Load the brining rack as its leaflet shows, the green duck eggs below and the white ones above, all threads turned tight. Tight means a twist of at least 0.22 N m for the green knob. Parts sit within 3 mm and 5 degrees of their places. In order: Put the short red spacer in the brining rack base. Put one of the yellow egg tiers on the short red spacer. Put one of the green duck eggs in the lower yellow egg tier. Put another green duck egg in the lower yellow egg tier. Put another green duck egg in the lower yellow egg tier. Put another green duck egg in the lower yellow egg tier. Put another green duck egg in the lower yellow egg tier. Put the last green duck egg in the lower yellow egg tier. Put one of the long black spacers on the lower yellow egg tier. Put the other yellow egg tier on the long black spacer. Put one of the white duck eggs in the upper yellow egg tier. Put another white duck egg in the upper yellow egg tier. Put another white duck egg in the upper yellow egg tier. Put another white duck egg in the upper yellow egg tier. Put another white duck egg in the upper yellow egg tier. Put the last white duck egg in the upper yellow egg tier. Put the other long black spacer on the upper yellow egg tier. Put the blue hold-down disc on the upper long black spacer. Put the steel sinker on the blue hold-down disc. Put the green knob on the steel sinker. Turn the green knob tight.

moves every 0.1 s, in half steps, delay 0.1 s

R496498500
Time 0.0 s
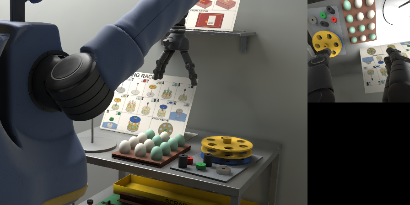C512 R524567708500600499424500565152t500408677i515590678m485590678e541462599

B499504497
B498515489
B497529479
R492496503 B496542469
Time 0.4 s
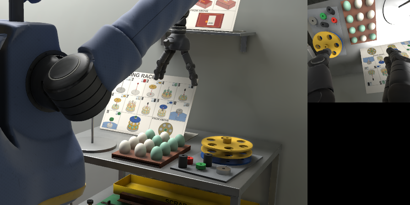C512 R525567707499600500425500566152t500408677i515590678m485590678e540462599

B495552462
B495559457
B495561456
B495559457
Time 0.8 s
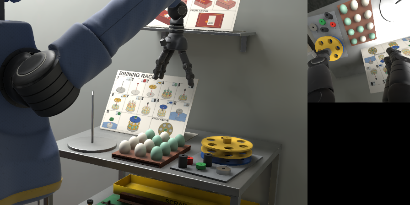C512 R523567706500600499433500574152t500408677i515590678m485590678e527462597

B495554461
B495545468
B496532477
B498517488
